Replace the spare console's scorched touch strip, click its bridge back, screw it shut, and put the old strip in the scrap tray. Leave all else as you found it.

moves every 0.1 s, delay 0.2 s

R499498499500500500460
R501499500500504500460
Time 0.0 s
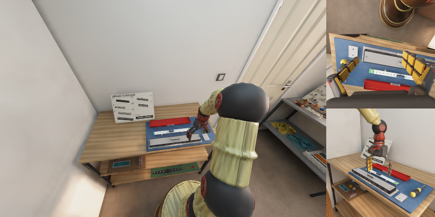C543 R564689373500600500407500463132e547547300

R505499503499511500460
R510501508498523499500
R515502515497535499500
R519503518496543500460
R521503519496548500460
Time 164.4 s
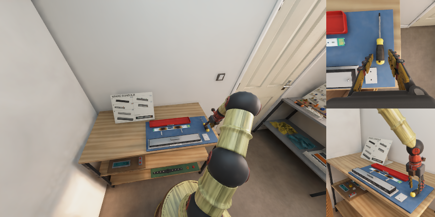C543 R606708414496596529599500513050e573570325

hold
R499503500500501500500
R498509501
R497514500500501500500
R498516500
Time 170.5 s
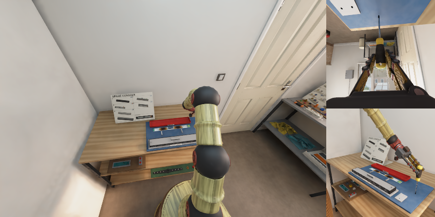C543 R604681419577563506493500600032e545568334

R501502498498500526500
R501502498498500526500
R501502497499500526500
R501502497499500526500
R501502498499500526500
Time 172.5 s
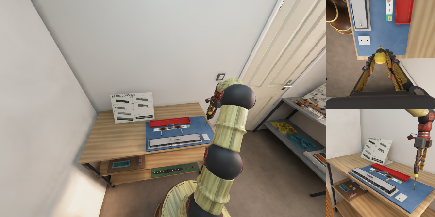C543 R599673416499600500473499596030e563562326

R443492484500448501500
R441493482499446501500
R441493481499446501500
R440493481500446501500
R439493480500446501500
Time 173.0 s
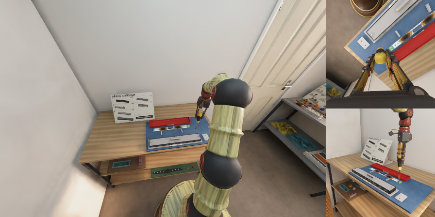C543 R569670408500600499405501532030e550552317

R439493479500446501500
R439493479499445501500
R440494478499445501500
R440494478500446501500
R440493477500446501500
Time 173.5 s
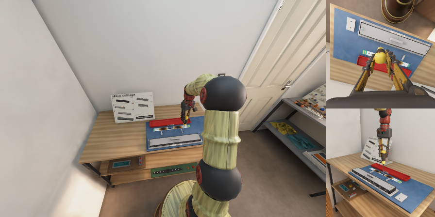C543 R537667397501600500424501435030e537546306

R440493476499446501500
R441493476499446502500
R442494476499445502500
R443494476499445501500
R444493476499446501500
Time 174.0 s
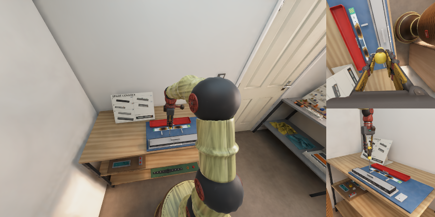C543 R505665385501600500516500401030e527542297

R445493477499446502500
R448495478499448502500
R457498481500456501500
R468502486500467501500
R482506492499481501500
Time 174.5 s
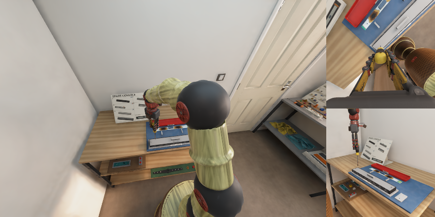C543 R477663373501600500590499457030e519542292

R493509497499492501500
R500508500
R502504500
hold
hold
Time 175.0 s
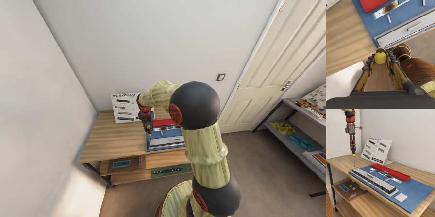C543 R471667371500600500596500474030e517543294

hold
hold
R501499500
Re497497505
hold
hold
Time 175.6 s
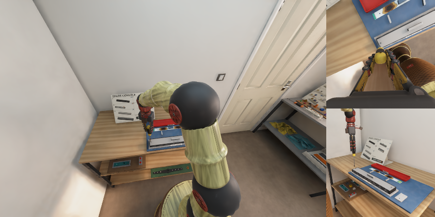C543 R471668371500600500596500474030e516543294

R502499500500495500500
R503501502500490500500
R503503505500486500500
R503504506500483501500
R503503503500488501500
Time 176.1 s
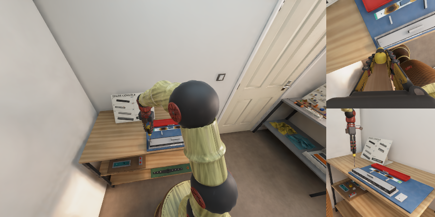C543 R471668372500600500599499483030e516543296

R502501500500495500500
R502499499501498500500
hold
hold
R501498500
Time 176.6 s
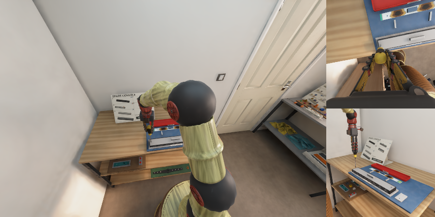C543 R472670373500600500600500499030e516544296

hold
hold
hold
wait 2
R502498500
R503499500
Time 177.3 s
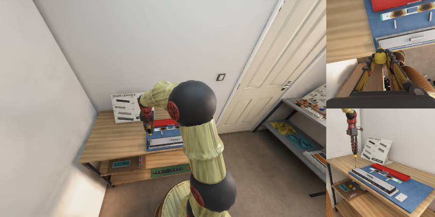C543 R472670374500600500600500498030e516544297

hold
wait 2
R503498499
hold
R503498499
hold
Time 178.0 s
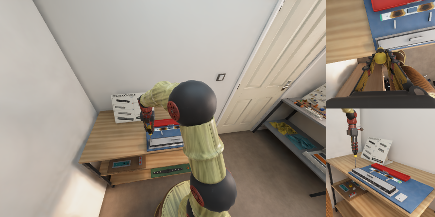C543 R473670374500600500600500498030e516544296

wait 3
R501498499
R500499499
R500502499
R501505499500504500500
R501504499500523500500
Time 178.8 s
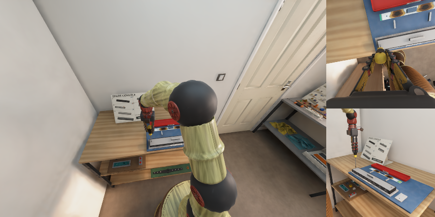C543 R473671374500600500600500498030e516544297

R501501499500544500500
R500501500500553500500
R500501500499555500500
R500501500499556500500
R501501500500556500500
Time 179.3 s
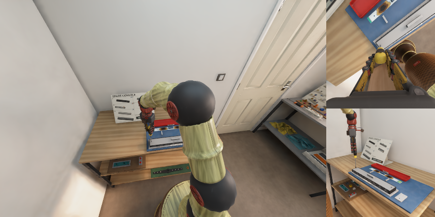C542 R472672374500600500579500439030e515544298

R501501500500556500500
R502501500500552500500
R502501500500532501500
R502501499500512501500
hold
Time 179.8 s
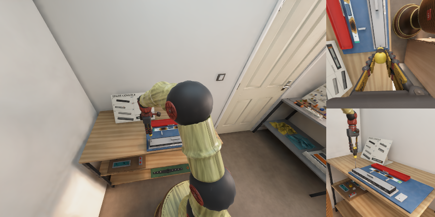C543 R471672375500600500493500400030e515545298

R501501499
R501501499500503500500
R502501500500521500500
R502501500500541500500
R503501500500551501500
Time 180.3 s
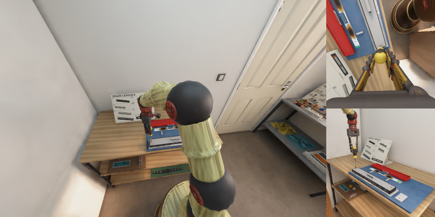C543 R471672375501600500483500401030e515545299

R503501500501552501500
R503501500500552500500
R502501500500552500500
R503501500500553500500
R503501499501553500500
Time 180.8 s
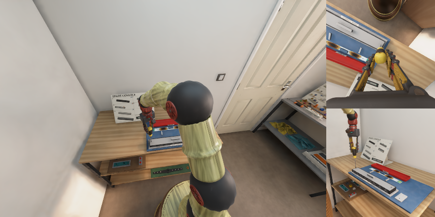C542 R472672376500600500411500455030e515545299

R504501499501552500500
R504501499501552500500
R504501499501553500500
R503501498501553500500
R503501498501552500500
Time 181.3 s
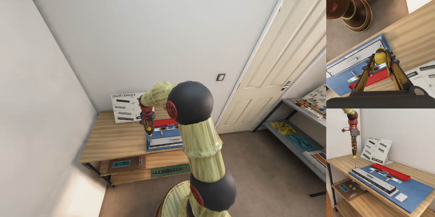C542 R473672376500600500413500550030e515545299

R503501498501552500500
R503501498500552500500
R502500498500548500500
R502497498501527499500
R502493499501501500500
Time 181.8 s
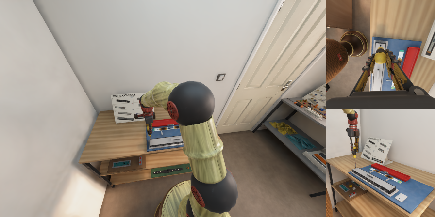C542 R473672375500600500492500600030e516545298

R502492500500473500500
R502495501500453500500
R501498500500445500500
R500499500500444500500
R500498500500443500500
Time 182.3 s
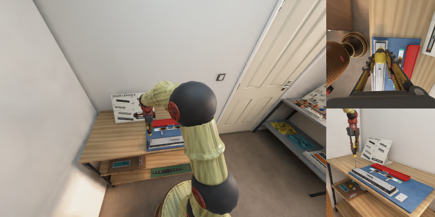C543 R473670375500600500459500591030e516544297

R500498500500443500500
R500498500499444500500
R500498500499444500500
R499498499500443501500
R499498499500443501500
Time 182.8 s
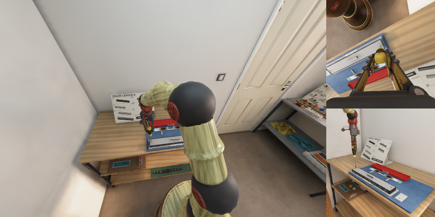C543 R473670375500600500400500508030e516545298

R500498498500443500500
R501498498500443500500
R501498498500443500500
R501498498500443500500
R501498498500443500500
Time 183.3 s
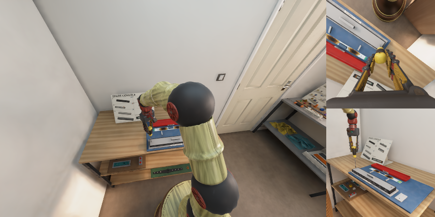C543 R472670375500600500446500416030e516545297

R501498497500443501500
R502499497499443501500
R503499498500443500500
R503498499500443500500
R502498498500443500500
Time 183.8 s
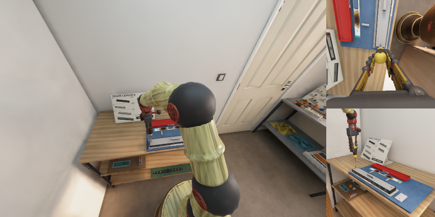C543 R472670374500600500548500412030e516545297

R503498498500443500500
R503498499500447500500
R503498499500467501500
Re496496508
R502498499500499500500
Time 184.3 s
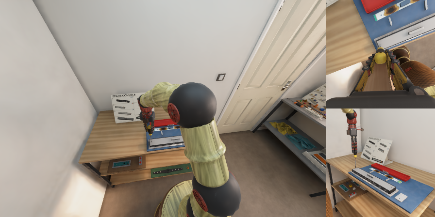C543 R473670374500600500600500494030e516545296

R501498500
R501499500500500500500
R501503500
R501506499500504500500
R500504499500524500500
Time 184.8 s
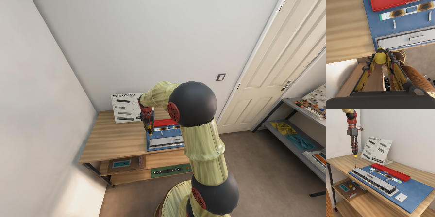C543 R473670374500600500600500498030e516544297

R500501499500545500500
R500501500500556500500
R500501501500558500500
R500501501500558500500
R501501501500558500500
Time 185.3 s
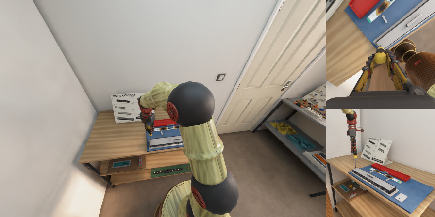C542 R472672374500600500577500436030e515545298

R501501500500559500500
R501501500501559500500
R502501500501558500500
R502501501500558501500
R503501502500559501500
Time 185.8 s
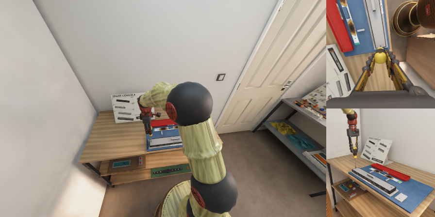C543 R471672375501600500479500402030e515545298

R503501501500559500500
R503501500501558500500
R503501499501558500500
R503501499501558500500
R503501499501559500500
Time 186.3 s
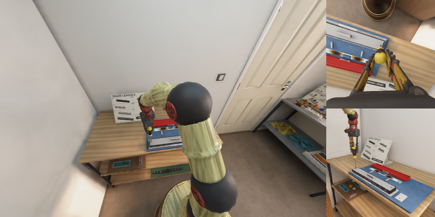C543 R472672376500600499404500473030e515546299

R504501499501559500500
R504501499501558500500
R503501498501558500500
R503501498501559500500
R503501498501559500500
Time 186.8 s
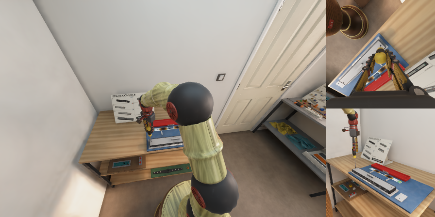C542 R473672376500600499432500573030e515546299

R502500498501554500500
R502497498501530500500
R502493499501502500500
R501492500500474500500
R501494501500453500500
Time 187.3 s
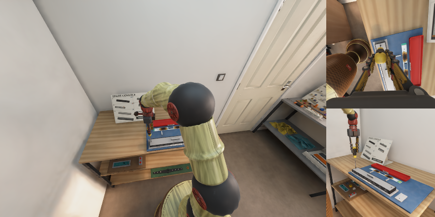C543 R473672375500600500505500600030e516545297

R501498501500444500500
R501499501500443500500
R500498500500444500500
R500498500500444500500
R500498500499443500500
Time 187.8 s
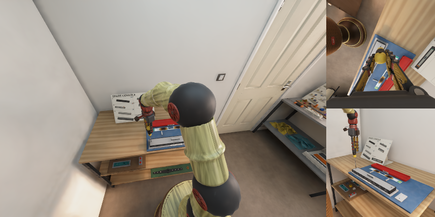C543 R473670375500600500425500566030e516545297

R500498499499443500500
R499498499500443501500
R499498499500443501500
R500498498500443500500
R501498498500443500500
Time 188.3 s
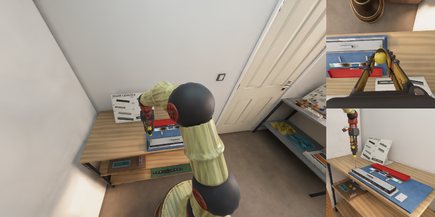C543 R472670375500600500406500465030e516545297

R501498498500443500500
R501498498500444500500
R501499497500444500500
R501499497499443500500
R502498498499443500500
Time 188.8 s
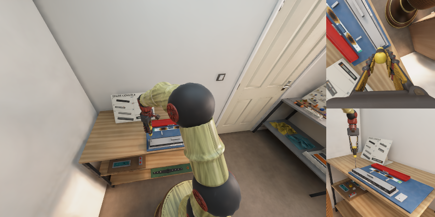C543 R472670375500600500485500401030e516545297

R503498498500443501500
R503498498500443501500
R503498498500443500500
R503498499500443500500
R503499499500447500500
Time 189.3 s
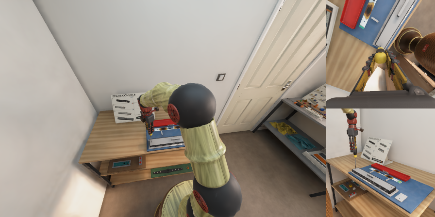C543 R472670374500600500580500440030e516545296

R502499499500467500500
R502498499500488501500
Re495494509
R502498499500500500500
Re494495510
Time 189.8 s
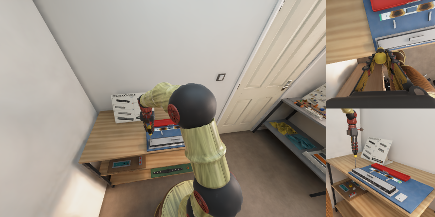C543 R473670374500600500600500498030e517545296

hold
hold
R501502499
R501506499500504500500
R500505499500524500500
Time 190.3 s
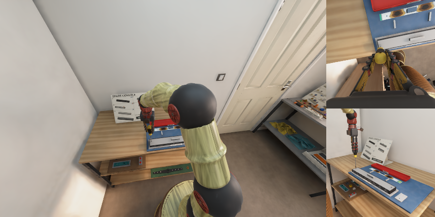C543 R473671374500600500600500498030e516545296

R500501500500546500500
R500501500500556500500
R500501500500558500500
R500501501500558500500
R501501501500558500500
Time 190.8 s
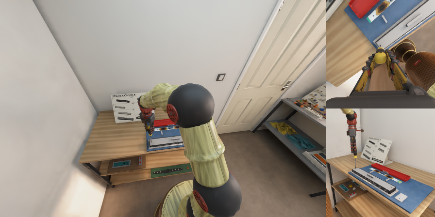C542 R472672374500600500577500436030e515546297

R501501501500558501500
R501501501500559500500
R501501501500559500500
R502501501501558500500
R503501501501558501500
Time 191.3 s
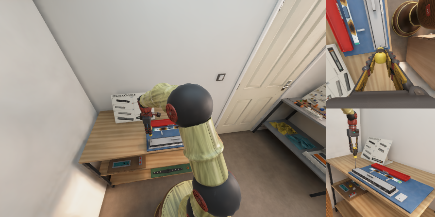C542 R471672375501600500479500402030e515547298

R503501501501558501500
R503501500501559501500
R503501500501559500500
R503501500501558500500
R504501499501558500500
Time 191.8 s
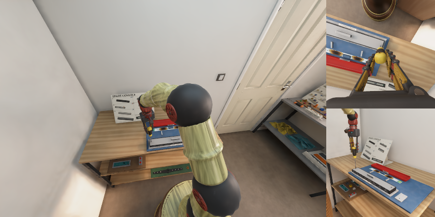C543 R472672376500600500403500474030e515547299

R504501499501559500500
R504501498501559500500
R503501498501558500500
R503501498501558500500
R503501497501558500500
